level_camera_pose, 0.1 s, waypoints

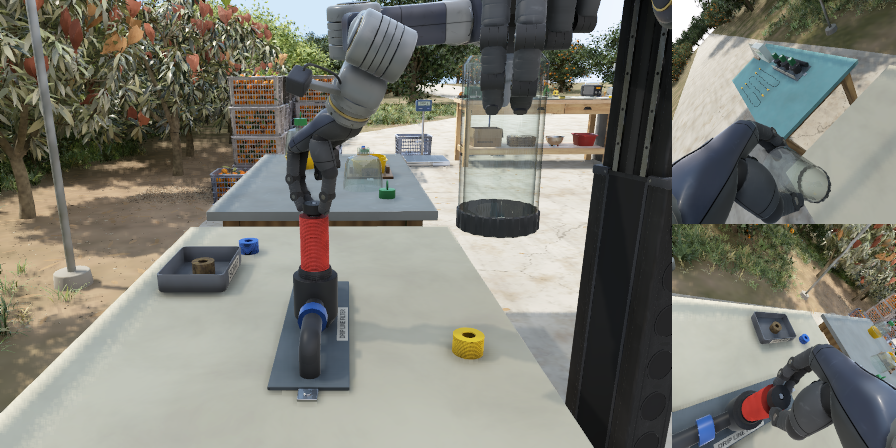R -34 175 731, -1 100 0, -65 -1 76, 23, tips 14 25 124, 24 62 126, 7 64 125, -10 43 56, -22 42 51. L 119 12 386, 0 100 0, 25 0 97, 50, tips 15 -13 124, 23 -78 126, 5 -77 125, -10 -43 56, -22 -41 51. Base. Camera 369, 0 27 96, 100 1 0
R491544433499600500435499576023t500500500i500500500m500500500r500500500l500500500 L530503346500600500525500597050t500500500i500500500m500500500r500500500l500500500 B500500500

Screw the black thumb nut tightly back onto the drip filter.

R492544432500600501475500597009t501503499i500499500m500499500 L530503346500600500524500597035t504449481i498527493m501526490r500501500l501500501
